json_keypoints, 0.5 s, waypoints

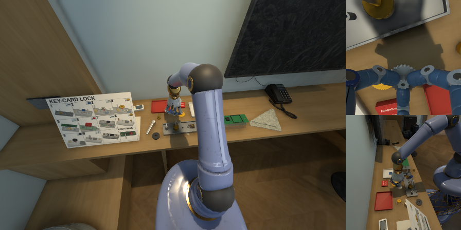R 553 66 53, -1 -1 -100, 76 65 -1, 11, tips 0 -14 132, 12 7 132, -12 6 132. Camera 16 142 701, 62 -8 -78, -12 -99 0
{"arm": {"points": [553.8, 66.6, 173.2, 540.8, 55.4, 53.5, 564.3, 75.8, 53.0], "thumb": [0.0, -13.8, 132.2], "index": [11.7, 7.0, 131.8], "middle": [-11.8, 6.4, 132.1]}}

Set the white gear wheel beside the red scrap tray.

{"arm": {"points": [564.2, 74.7, 123.2, 556.1, 67.8, 3.3, 571.7, 80.3, 3.2], "thumb": [0.0, -11.2, 130.2], "index": [8.1, 4.9, 129.2], "middle": [-7.1, 4.5, 128.9]}}
